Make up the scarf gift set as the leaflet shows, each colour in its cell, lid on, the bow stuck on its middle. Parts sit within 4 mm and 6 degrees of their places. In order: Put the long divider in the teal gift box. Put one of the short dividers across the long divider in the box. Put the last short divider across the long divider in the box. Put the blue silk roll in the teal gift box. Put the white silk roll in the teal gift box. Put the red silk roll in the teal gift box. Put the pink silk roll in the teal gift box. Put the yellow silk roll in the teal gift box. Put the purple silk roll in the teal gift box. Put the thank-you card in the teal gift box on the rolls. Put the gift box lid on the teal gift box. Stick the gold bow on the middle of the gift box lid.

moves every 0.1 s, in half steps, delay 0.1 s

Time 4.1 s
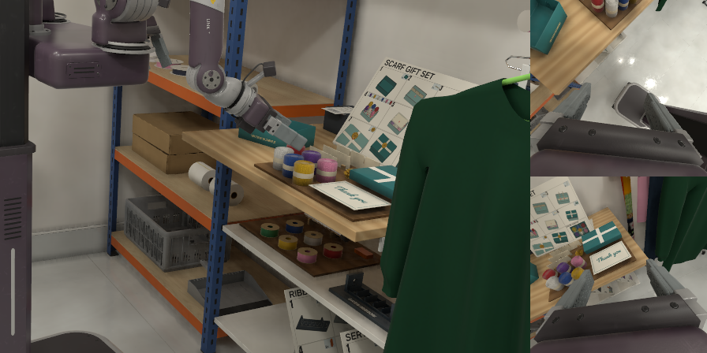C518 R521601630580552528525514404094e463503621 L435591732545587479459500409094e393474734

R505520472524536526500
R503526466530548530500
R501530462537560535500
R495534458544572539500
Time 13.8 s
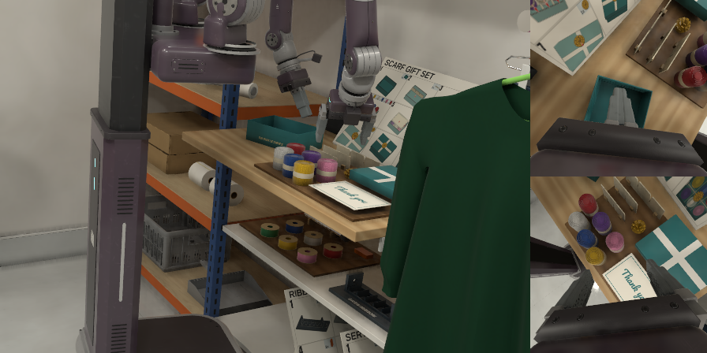C518 R550610673495587550600500509094e534494653 L538619772542586473446500416000e501500784

L497478501
hold
hold
L497498501
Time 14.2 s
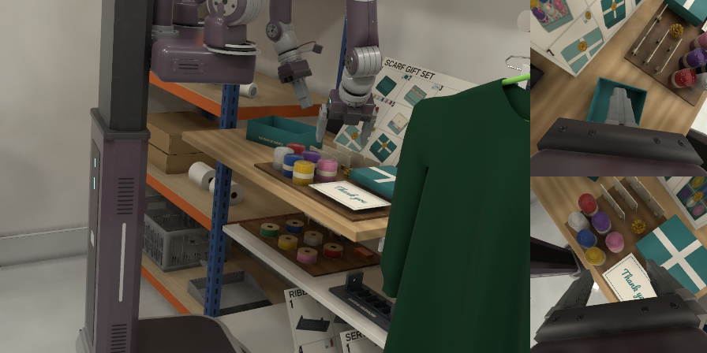C518 R550610673495587550600500509094e534494653 L538615772542586473446500416000e500497783

hold
hold
hold
L510502485502504501522
L527504467503510502500
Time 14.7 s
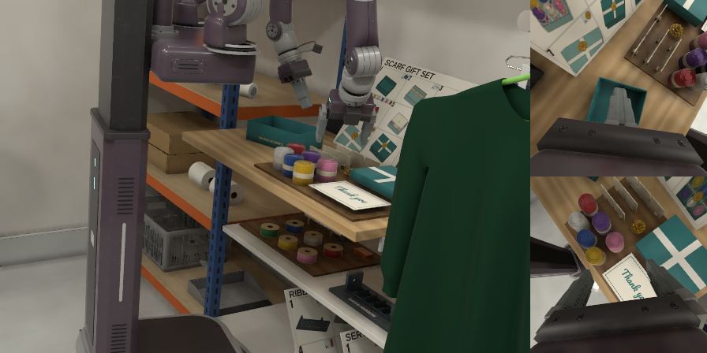C518 R550610673495587550600500509094e534494653 L539616770541587473444500417018e501497783

L547506445504520505500
L560506429506526506500
L568508420506528506500
L567508418506528506500
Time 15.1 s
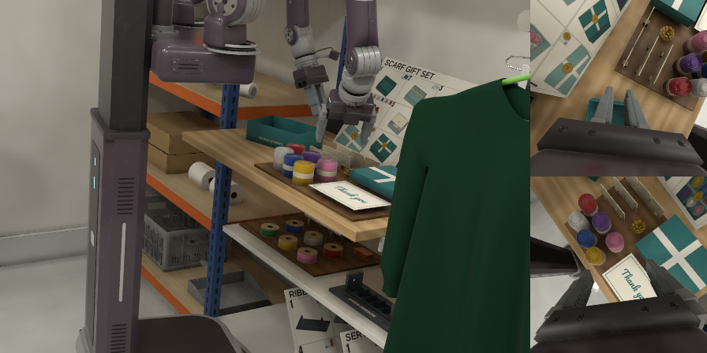C518 R550610673495587550600500509094e534494653 L552618756531590470430500428022e510499772

L565510421507528504500
L561512428507528504500
L545520448505524503500
L526528469502518504500
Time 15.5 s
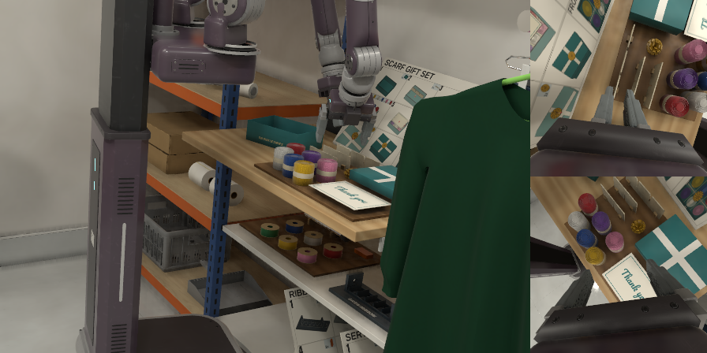C518 R550610673495587550600500509094e534494653 L563621743523592469419500441022e520504762

L512524486502510501500
L503516495500506500500
L498506499
L497502501
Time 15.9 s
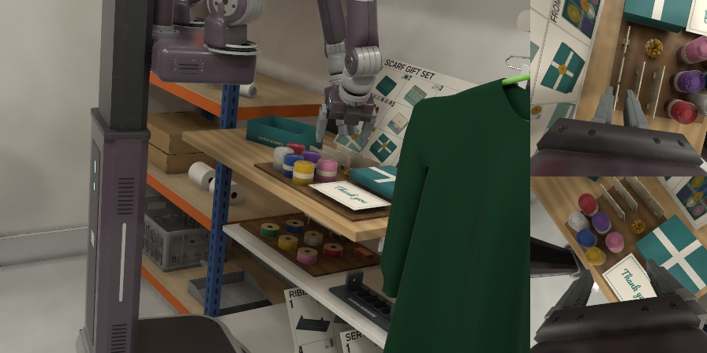C518 R550610673495587550600500509094e534494653 L564625741520593469416500446022e523508761

hold
hold
hold
L503512492
L508528484
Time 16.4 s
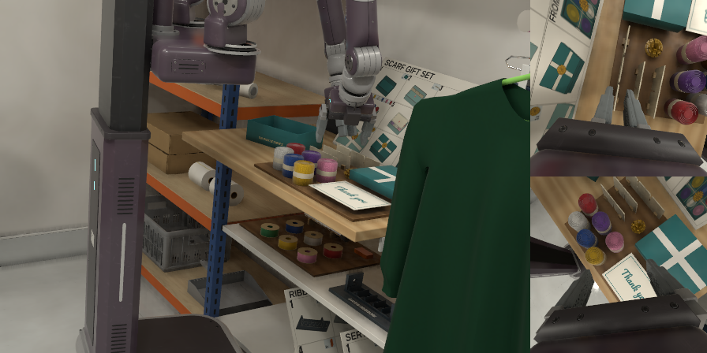C518 R550610673495587550600500509094e534494653 L565626741520593468416500446022e523510760

L508534484
L508532488
L503530492
L499526497
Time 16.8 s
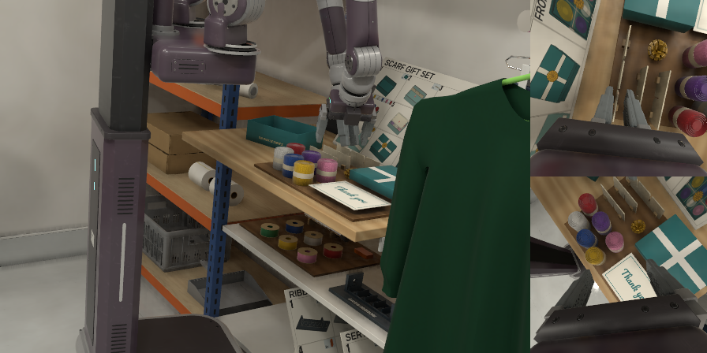C518 R550610673495587550600500509094e534494653 L567633738520593469416500446022e525517758

L498520499
L500514500
hold
hold
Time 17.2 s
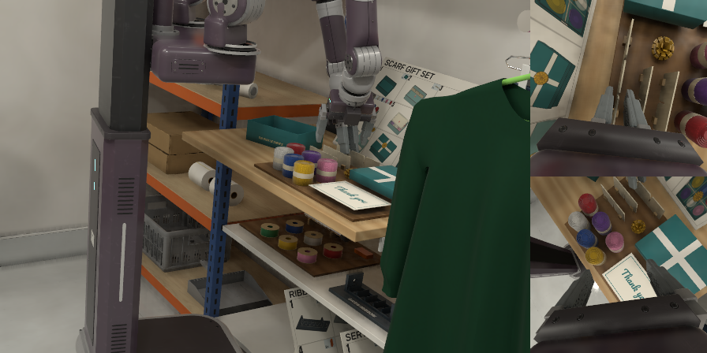C518 R550610673495587550600500509094e534494653 L567637737520593468416500446022e526520758

L497498501
hold
hold
L499498502500500500478
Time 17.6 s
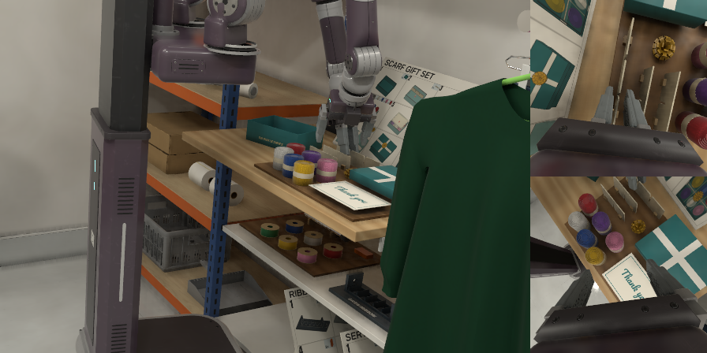C518 R550610673495587550600500509094e534494653 L567637737520593469416500446022e526520758

hold
hold
hold
hold
hold
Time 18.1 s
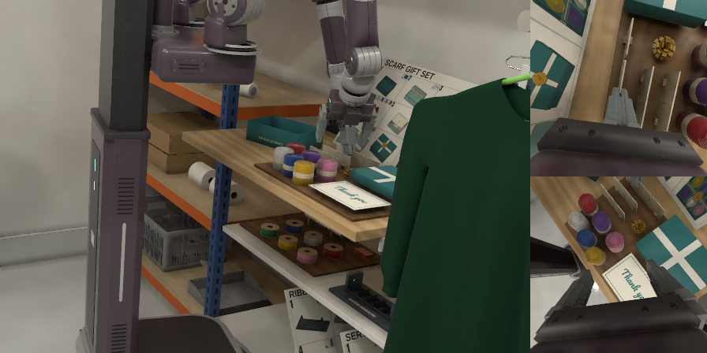C518 R550610673495587550600500509094e534494653 L567637737520593468416500446001e526520758

L497480501
L497462501
L497442501
L492432504
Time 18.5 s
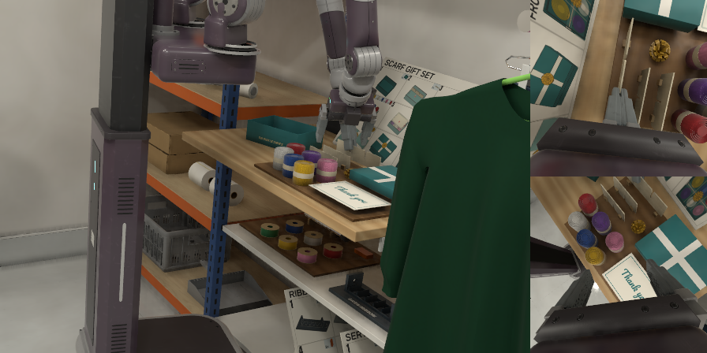C518 R550610673495587550600500509094e534494653 L567631737520593469416500446001e525514758

L477428520500498500500
L458432537500494500500
L438458557500490500500
L423486571499488502500
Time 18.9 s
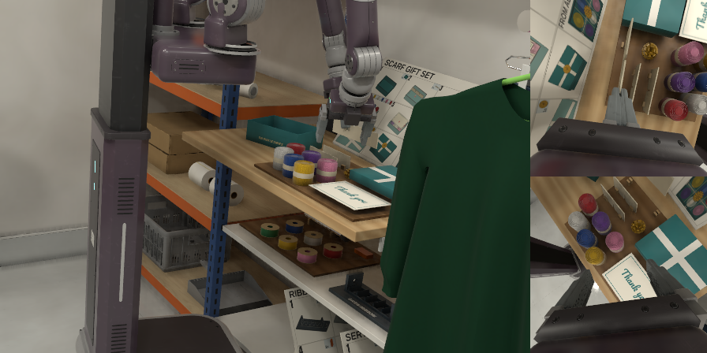C518 R550610673495587550600500509094e534494653 L560618744523593470419501442001e518501763

L416500578501488503500
L415502580501486503500e467484553
Re501500498 L413502579502486501500e463486555
L413502579502486501500
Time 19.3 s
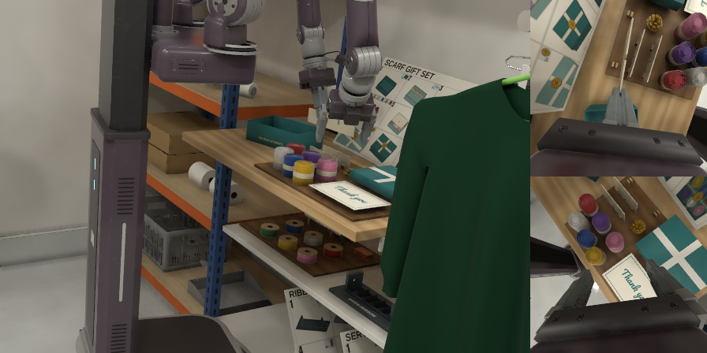C518 R550610673495587550600500509094e534494653 L544618760525592471425500434001e510497774

L416502578502486501500
L416500578502486501500
L417502577501486503500
L423502571499486502500
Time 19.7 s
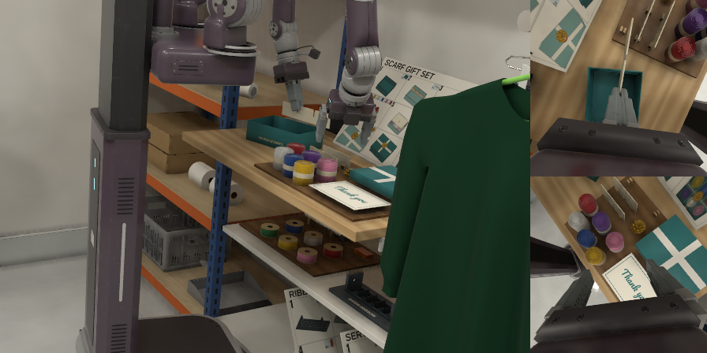C518 R550610673495587550600500509094e534494653 L527618776528593474431500427001e500496787

L442508555500490500500
L461516536502492501500
L478518519
L488514507502496501500
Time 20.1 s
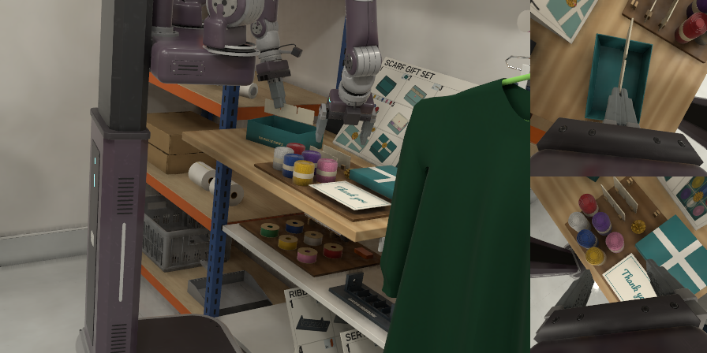C518 R550610673495587550600500509094e534494653 L518621784529593476436500423001e495498794

L496508502
hold
hold
hold
L497498501
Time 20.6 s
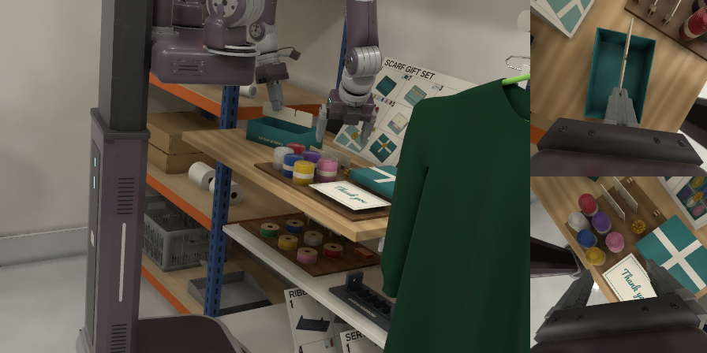C518 R550610673495587550600500509094e534494653 L518622785529593477437500422001e495499794

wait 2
L497500501501500503500
L496500502504500505500
L496500502506502506500
L499502502504502505500
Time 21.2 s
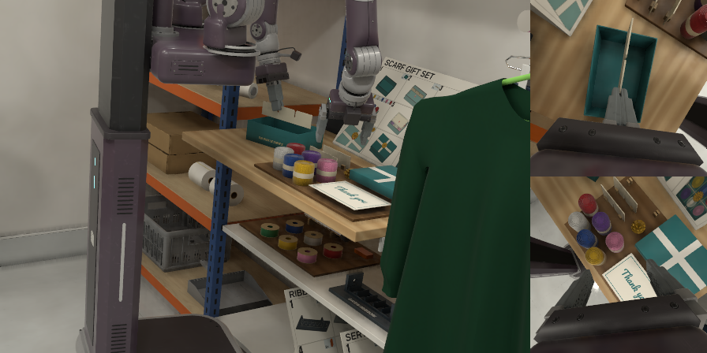C518 R550610673495587550600500509094e534494653 L518622785526594478437500423001e495498793

L497506501502500504500
L500510500
L501508498
L503504495498500499500
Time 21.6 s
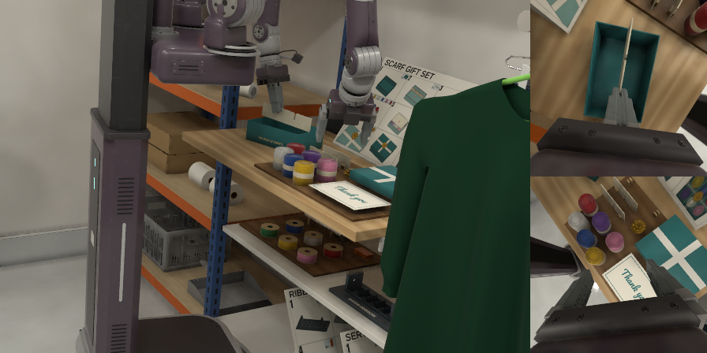C518 R550610673495587550600500509094e534494653 L519624785525595479437500423001e497500793

L501506496498500496500
L498512499496500492500
L496516502494500494500
L495520504
